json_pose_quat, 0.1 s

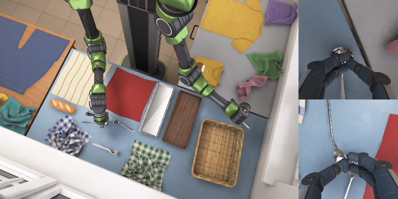R 537 0 68, 5 0 -100, -97 -23 -5, 0, tips 0 -7 143, 12 7 145, -12 7 145. L 173 761 37, -13 7 -99, -85 51 15, 0, tips 0 4 145, 12 -5 146, -12 -5 146. Base. Camera 583 305 1268, -22 -8 -97, -36 93 1
{"right": {"position": [0.537, 0.000, 0.068], "rotation": [0.016, -0.783, 0.621, -0.018], "gripper": 0.000, "thumb": [0.000, -0.007, 0.143], "index": [0.012, 0.007, 0.145], "middle": [-0.012, 0.007, 0.145]}, "left": {"position": [0.173, 0.761, 0.037], "rotation": [0.039, 0.493, -0.867, -0.065], "gripper": 0.000, "thumb": [0.000, 0.004, 0.145], "index": [0.012, -0.005, 0.146], "middle": [-0.012, -0.005, 0.146]}, "base": [0.000, 0.000, 0.000]}

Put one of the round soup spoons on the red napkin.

{"right": {"position": [0.505, 0.020, 0.067], "rotation": [0.038, -0.760, 0.647, -0.047], "thumb": [0.000, -0.001, 0.140], "index": [0.012, 0.002, 0.142], "middle": [-0.012, 0.002, 0.142]}, "left": {"thumb": [0.000, 0.002, 0.144], "index": [0.012, -0.003, 0.146], "middle": [-0.012, -0.003, 0.145]}}
